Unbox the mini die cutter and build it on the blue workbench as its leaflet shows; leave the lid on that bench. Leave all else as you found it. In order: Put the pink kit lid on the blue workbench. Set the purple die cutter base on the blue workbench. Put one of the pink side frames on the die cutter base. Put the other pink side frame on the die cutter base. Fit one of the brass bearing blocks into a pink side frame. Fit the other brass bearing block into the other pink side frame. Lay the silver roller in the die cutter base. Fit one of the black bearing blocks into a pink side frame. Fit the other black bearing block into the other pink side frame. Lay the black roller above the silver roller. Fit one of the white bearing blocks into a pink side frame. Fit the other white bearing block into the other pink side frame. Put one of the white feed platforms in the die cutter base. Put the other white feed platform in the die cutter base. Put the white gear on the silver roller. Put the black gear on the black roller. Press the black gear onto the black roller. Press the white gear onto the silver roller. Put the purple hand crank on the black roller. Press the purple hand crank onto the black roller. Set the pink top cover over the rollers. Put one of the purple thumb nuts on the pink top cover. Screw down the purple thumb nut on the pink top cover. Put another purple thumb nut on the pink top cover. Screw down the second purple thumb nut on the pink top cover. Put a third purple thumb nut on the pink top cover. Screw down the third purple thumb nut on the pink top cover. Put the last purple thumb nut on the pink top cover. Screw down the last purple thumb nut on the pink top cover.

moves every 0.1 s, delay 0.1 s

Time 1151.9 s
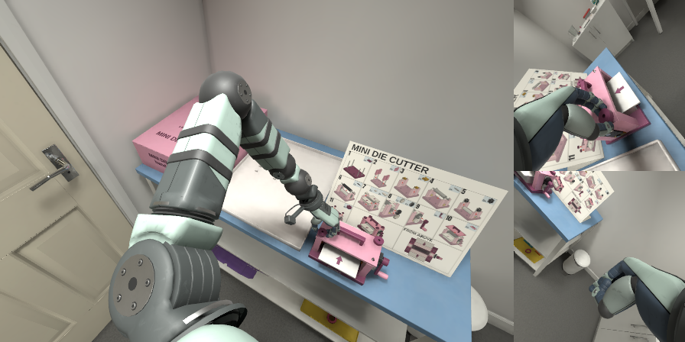C546 R632628194499600499556501583000t518537568i515538604m505537562r491534556e590522183 L553658339501600500411501545020t512476604i520442605m505445605r491464548e492552344 E554546

L498499498500548500500t501492498i499504499m500505498
L498499498500549500500t501493498
L498499498500551500500
L498498498500551500500i500503499m500504498
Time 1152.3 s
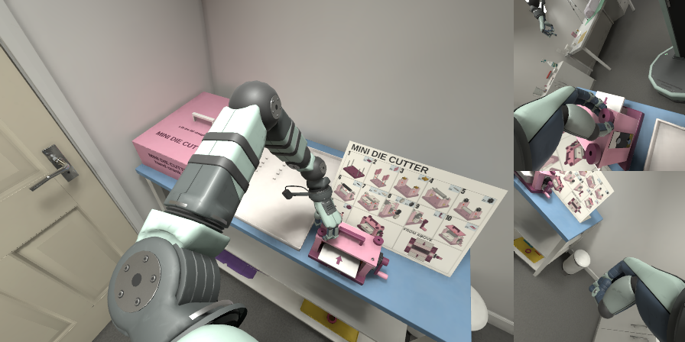C546 R632628194499600499556501583000t518537568i515538604m505537562r491534556e589522183 L552658339501600499464501593020t512476604i520443605m505445605r491464547e506556340 E554546

L498498498501551501500t501495499i500502499m500503499
L498498499501551501500t500498500i500501500m500501500
L498498499500548500500t500501500i500499500m500499500
L498498499500532500500
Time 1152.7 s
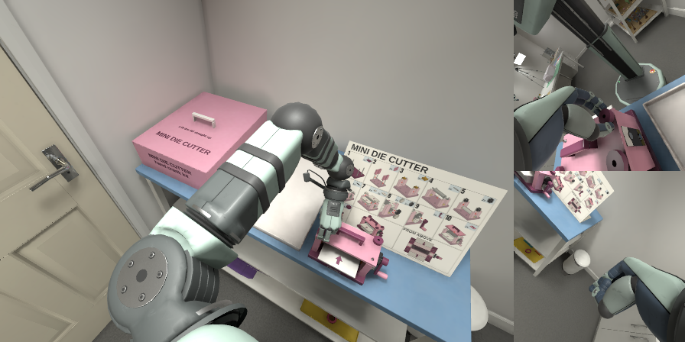C546 R632628194499600499556501583000t518537568i515538604m505537562r491534556e589522183 L552659339501600499537501593022t512477605i520442605m505444605r491464547e522561331 E554546

L498498500500515500500i500499500m500499500
L497499500500505500500t500500499i500499500m500499500
Lt500502500i500497500m500497500
Lt500506500i500495500m500494500r500501502
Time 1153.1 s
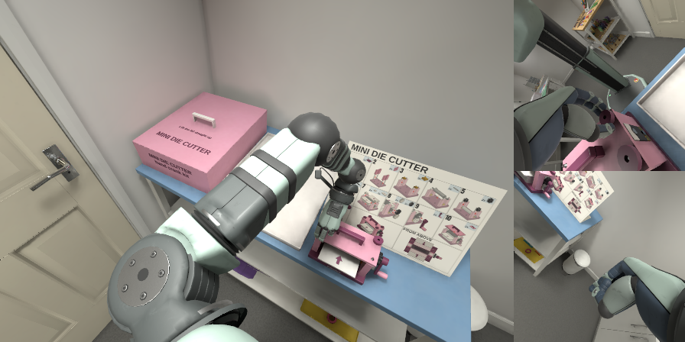C546 R632628194499600499556501583000t518537568i515538604m505537562r491534556e589522183 L552658339501600498550501586025t512479604i520440605m505443605r491464547e526562328 E554546

Li500497500r500501504
Lr500501504
L499499500500496500500t500501500r500501505
L499500500500477500500r500501504
